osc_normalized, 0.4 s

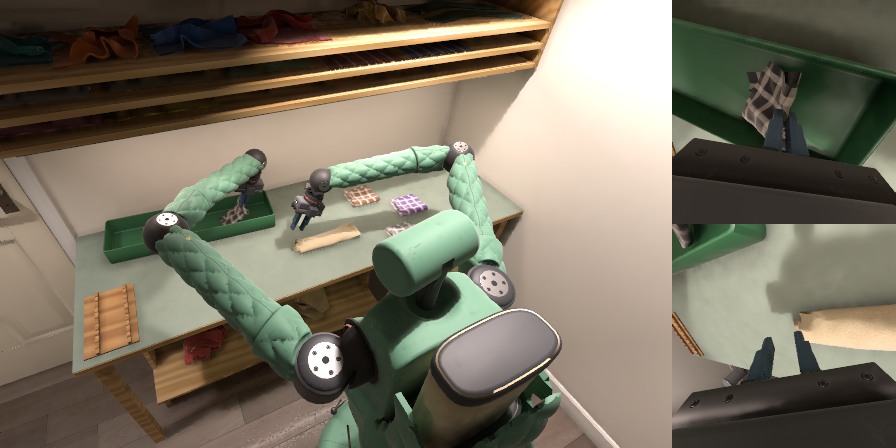R 681 60 101, 0 47 -89, -1 -89 -47, 29. L 918 203 79, 3 34 -94, -8 -94 -34, 6. Base. Camera -263 420 1045, 64 -36 -68, -45 -89 4

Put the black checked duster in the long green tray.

[0.000, 0.000, 0.000, 0.000, 0.000, 0.000, 0.47, -0.012, -0.171, -0.147, 0.005, 0.003, 0.002, 0.86, 0.000, 0.000, 0.000]
